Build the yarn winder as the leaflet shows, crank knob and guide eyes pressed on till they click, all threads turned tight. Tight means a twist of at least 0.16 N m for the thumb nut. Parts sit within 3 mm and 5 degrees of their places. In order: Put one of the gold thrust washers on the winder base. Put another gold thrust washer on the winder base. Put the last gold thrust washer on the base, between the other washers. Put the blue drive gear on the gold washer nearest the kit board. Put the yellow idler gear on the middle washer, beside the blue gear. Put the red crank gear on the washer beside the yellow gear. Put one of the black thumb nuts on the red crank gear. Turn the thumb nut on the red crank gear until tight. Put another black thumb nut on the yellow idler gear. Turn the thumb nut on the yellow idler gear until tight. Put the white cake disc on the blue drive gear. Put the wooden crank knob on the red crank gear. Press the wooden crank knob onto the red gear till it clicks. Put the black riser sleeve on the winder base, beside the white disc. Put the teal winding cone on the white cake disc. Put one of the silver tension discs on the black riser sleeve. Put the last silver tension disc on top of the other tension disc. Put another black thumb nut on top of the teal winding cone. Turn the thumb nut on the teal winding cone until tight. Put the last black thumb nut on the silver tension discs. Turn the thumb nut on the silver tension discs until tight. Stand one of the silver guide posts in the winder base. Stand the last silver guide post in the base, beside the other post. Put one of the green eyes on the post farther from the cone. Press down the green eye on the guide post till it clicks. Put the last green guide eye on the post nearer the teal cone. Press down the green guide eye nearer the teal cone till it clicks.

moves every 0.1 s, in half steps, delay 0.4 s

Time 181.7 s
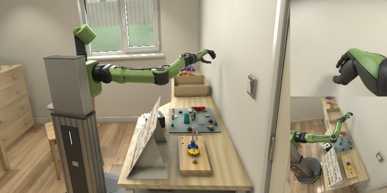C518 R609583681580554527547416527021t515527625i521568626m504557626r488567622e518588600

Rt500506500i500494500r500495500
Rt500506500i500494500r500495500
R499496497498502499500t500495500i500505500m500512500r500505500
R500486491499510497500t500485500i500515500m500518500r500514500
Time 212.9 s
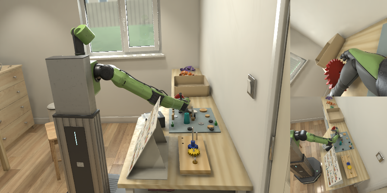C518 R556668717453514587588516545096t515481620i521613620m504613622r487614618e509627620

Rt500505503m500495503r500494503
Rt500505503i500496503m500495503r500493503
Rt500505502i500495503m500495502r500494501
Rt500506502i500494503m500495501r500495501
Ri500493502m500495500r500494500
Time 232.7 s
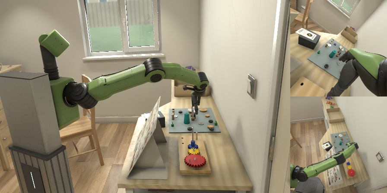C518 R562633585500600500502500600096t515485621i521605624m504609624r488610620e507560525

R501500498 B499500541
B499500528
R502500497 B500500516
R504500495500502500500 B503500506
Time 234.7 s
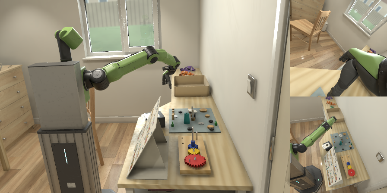C518 R532633705500600499464500593096t515485621i521605624m504609624r488610620e503560629

hold
hold
hold
hold
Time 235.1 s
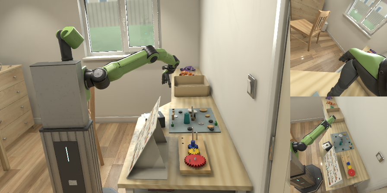C518 R531632708500600500463500593096t515485621i520604625m504609624r488610620e503560632

hold
Rt500501500i499504498m500487500r500495501
Rt500501501i497503499m500461492r500471500
Rt500502501i496502499m501443470r501439479
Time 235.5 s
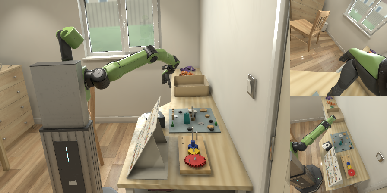C518 R531633709500600500463500593096t515485621i520604625m504609624r488610620e503560632

Rt500502501i496501499m502452457r502440454
Rt500502501m502475462r503465449
hold
Rm500499492
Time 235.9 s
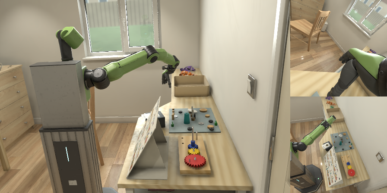C518 R531633709500600500463500593096t515485621i519605624m504592623r488600622e503560632

Rm500500497r500500496
hold
hold
hold
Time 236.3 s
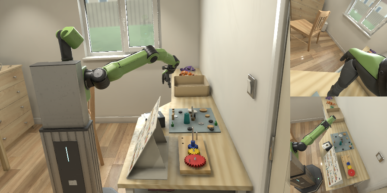C518 R531633709500600500463500593073t515487623i515606623m506544577r490540570e503560632

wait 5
R510512490500504500500t500502501i500494502
R521526479501506501500t500511501i500483502
R530538470501508501500t500511501i500483501
R534542466501510501500t500514500i500488500
R537544463500512500500t500512500i500489500
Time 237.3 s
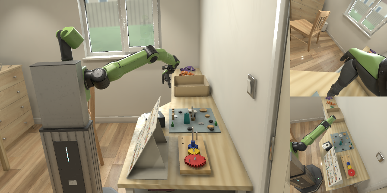C518 R532633708500600500464500593071t515488623i515605624m506544575r490540566e503561632

R538548459500514500500t500513500i500487500
R538550456500514500500t500514500
R540552452500514500500t500511500
R538550453500516500500t500503500i500497500m500500499
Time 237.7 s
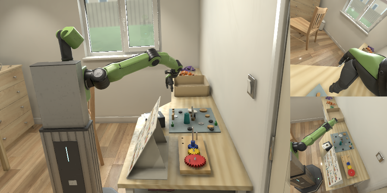C518 R537641702499600501469499595048t515502624i515587625m506544575r490540566e506565629

R537550452501516499500t501508499i501488498m500500497r500500498
R534548452501514499500t500499500i499500500m500499500r500500499
R528548452500514500500t500509499i500492499m500500499r500500499
R524544456499514499500t499499501i499506501m500500502r500500501
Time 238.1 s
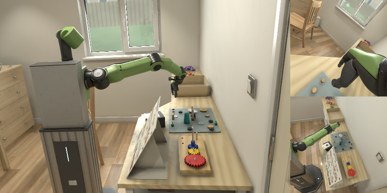C518 R545651693498600501479499598027t515517624i515575625m506544574r490540566e509571623

R519542462499512499500
R513536468499510499500
R507532473499508499500
R506528477499508499500
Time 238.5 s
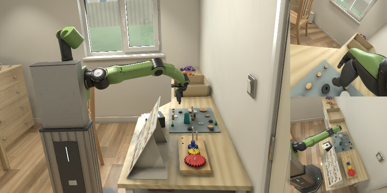C518 R553662682499600502491498600019t515523624i515569625m506544573r490540565e512579615

R503524483497506500500
R501514490497504500500
hold
R500500500
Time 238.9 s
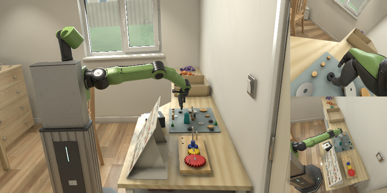C518 R555668677500600501496499600025t515520625i515575625m506544574r490540566e513581612

hold
R499502501500502500500
R496512504500510500500
R491522506500516500500
R492524503500518500500
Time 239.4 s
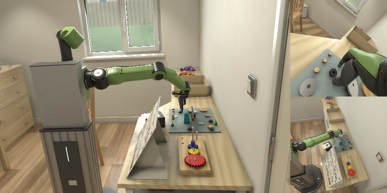C518 R555671675500600500499500600025t515519625i515575625m506544574r490540566e513582611

R493520501500514500500
R496510499501508499500
R497504500
hold
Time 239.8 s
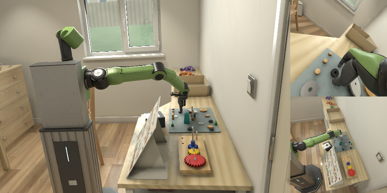C518 R554674676500600500508500600025t515519625i515575625m506544574r490540566e513583611

Rt500507500i500496500
Ri500495500
Rt500507500i500495500
Rt500506500i500495500
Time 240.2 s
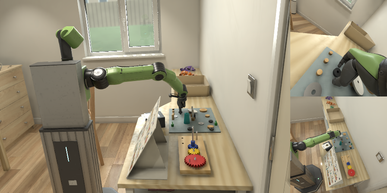C518 R553676676501600500512500599025t515519625i515575625m506544574r490540566e514583610

Rt500506500i500495500
Rt500505500i500495500
Rt500503499i500496499
Rt501508497i501491497m500500498r500500498
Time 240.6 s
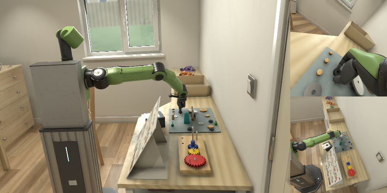C518 R553676676501600500512500599015t515527625i515570626m506544574r490540566e514583610

Rt501514495i502486496m500500497r500500497
Rt501515495i502486496m500500497
R500498500m500500497r500500497
R500494500500494503500m500500497r500500497
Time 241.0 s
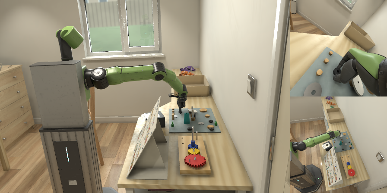C518 R553676676501600500512500599012t515529625i515568626m506544574r490540566e514583610

R500486500500486503500m500500497
R500476500500478500500m500500497r500500497
R500472500501476499500
R500480500500484500500m500500497r500501497
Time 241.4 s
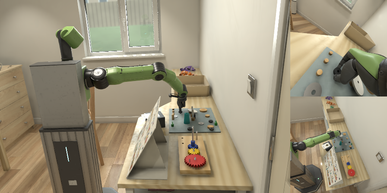C518 R553676676500600500511500599010t515530624i515567625m506544571r490540562e514583610

hold
R500498500m500500497r500501498
R499500499500500500500
R500496500500498500500
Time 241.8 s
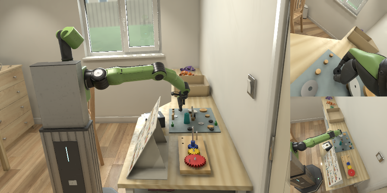C518 R553671676500600501497499600010t515530624i515567625m506544567r490540559e513583611

R501476504500490500500m500501499r500502499
R504452510500480500500
R504434507500468500500
R500428503500462500500
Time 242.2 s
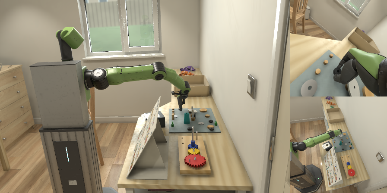C518 R553671676499600500496500600010t515530624i515567625m506544564r490542556e513582611

R497428497500460500500
R496432496500462500500
R496442493500468500500
R494454494500474500500
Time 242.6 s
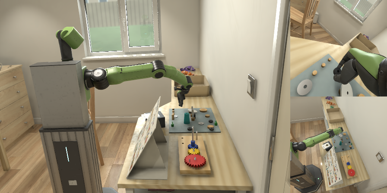C518 R554661677499600500479500598010t515530624i515567625m506545563r490543555e513580614

R496474496
R497490497500494500500
hold
hold
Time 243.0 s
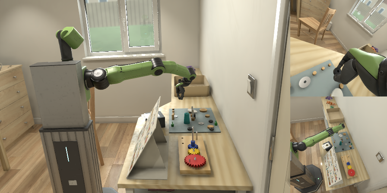C518 R554648676500600500456500590010t515530624i515567625m506545563r490543555e512577617

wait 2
B500500498
B500500491
B500500480
R501498499 B500500467
B500500457
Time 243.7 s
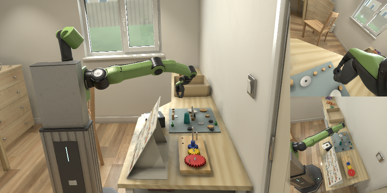C518 R553646676500600500452499587010t515530624i515567625m506545563r490543555e511576618

R501500496 B501500448
B501500439
B501500432
B500500426
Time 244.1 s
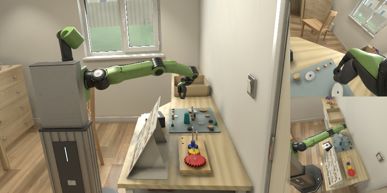C518 R559646665500600500457500590010t515530624i515567625m506545563r490543555e514576608

R499498497 B500500421
B501500417
B501500415
R500500500 B501500415
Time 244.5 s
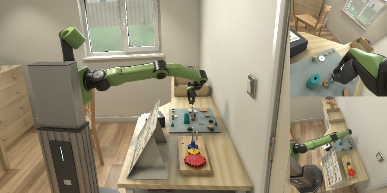C518 R570646638500600500471500596010t515530624i515567625m506545563r490543555e516576591

B500500416
B501500418
B501500423
B501500429
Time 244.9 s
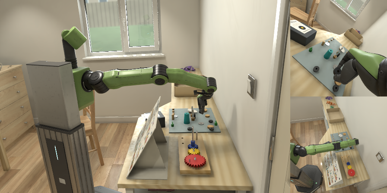C518 R577646594500600501494499600010t515530624i515567625m506545563r490543555e515577561

B500500436
R500498502 B500500443
R500498502 B500500453
B501500463
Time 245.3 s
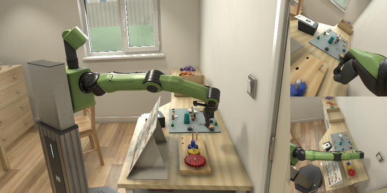C518 R575646550500600501518499598010t515530624i515567625m506545563r490543555e506577532

R502500506 B501500473
B500500484
R501500506
hold
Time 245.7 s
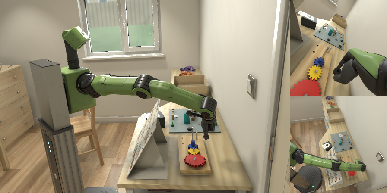C518 R566646519500600501534499594010t515530624i515567625m506545563r490543555e496577513

R500498502
hold
hold
hold
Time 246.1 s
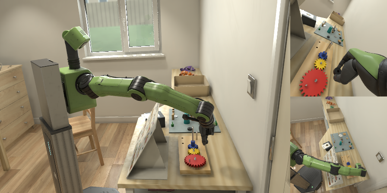C518 R563646510500600501539499592010t515530624i515567625m506545563r490543555e492576507

R488520497500496500500
R477542494500492500500
R469556491500490498500
R469554491500490498500
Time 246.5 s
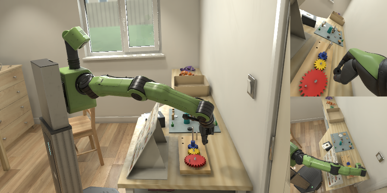C518 R563646511500600501538499592010t515530624i515567625m506545563r490543555e492576508

R471548493500492500500
R475538497500494500500
R486522500
hold
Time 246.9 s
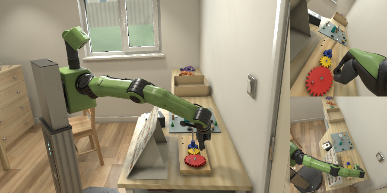C518 R559654509501600501533499594010t515530624i515567625m506545563r490543555e491579506

hold
hold
R498500500500498500500
R494500497500496500500
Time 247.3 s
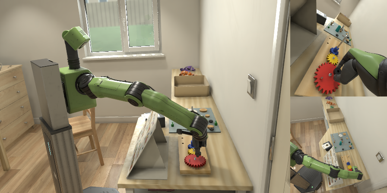C518 R555661509501600501530499595010t515530624i515567625m506545563r490543555e489581503

R489500495500494502500
R489500495500494502500
R489500495500494500500
R489500495500494500500
R492502497500496500500
R494504499
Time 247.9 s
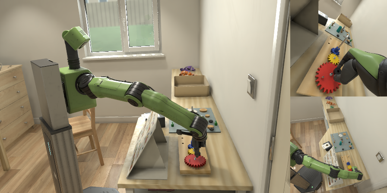C518 R554661508501600501528499596010t515530624i515567625m506545563r490543555e489582503

R496506498t501513497i502485496
R496508500500504500500
R498508500
R500508500500506500500
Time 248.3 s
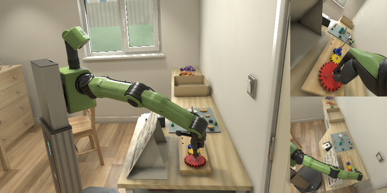C518 R552661507500600501524499597010t515530624i515567625m506545563r490543555e489582503

R500508500
R500510502500506500500
R500500500500500500500
hold
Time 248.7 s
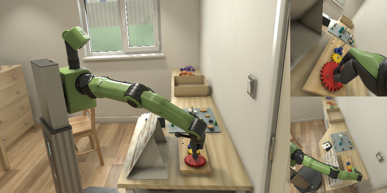C518 R551663507500600501526499597011t515530625i515566625m506545563r490543555e488583502

R500502500
hold
hold
hold
